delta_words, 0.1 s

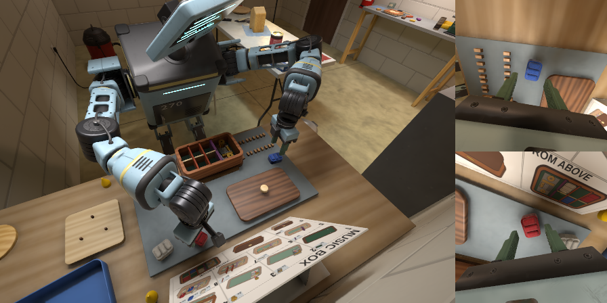R -66 611 208, -1 100 1, -50 1 -87, 54. L 216 587 534, 1 100 1, 33 1 -94, 54. Base. Camera 681, 3 76 65, 100 -3 0

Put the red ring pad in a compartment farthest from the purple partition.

R right 0 L right 1 down 18 tipaway 0
